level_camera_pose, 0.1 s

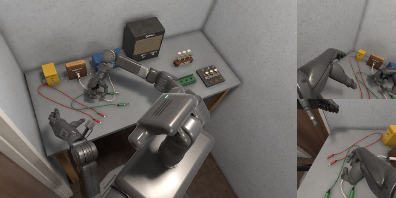R -93 986 584, 31 78 -54, -94 15 -31, 9, tips 18 30 106, 18 64 108, 7 44 74, -10 40 66, -22 39 60. L -198 878 420, -1 60 80, 96 23 -17, 96, tips 15 12 123, 21 -106 124, 4 -106 125, -13 -107 122, -28 -104 102. Base. Camera 1854, 14 85 52, 99 -16 0
R477747396531578446406515469009t500500500i500500500m500500500r500500500l500500500 L450719355499560580596523483096t500500500i500500500m500500500r500500500l500500500 B500500500

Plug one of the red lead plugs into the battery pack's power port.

R476748391537581454417507445009t499500500r500500499
